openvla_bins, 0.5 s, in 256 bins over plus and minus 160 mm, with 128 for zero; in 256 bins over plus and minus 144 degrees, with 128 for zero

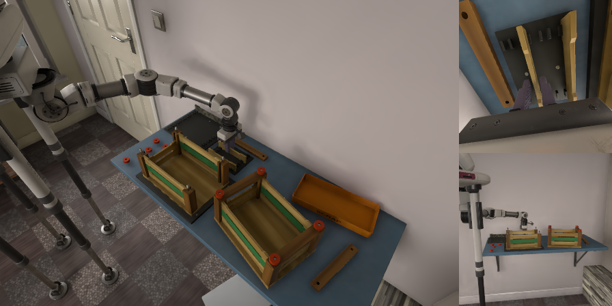R 1 -22 1219, 0 71 70, -66 53 -54, 20. Base. Camera 873, 1 -71 -70

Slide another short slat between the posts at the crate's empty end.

128 126 126 128 128 128 0 128 128 128
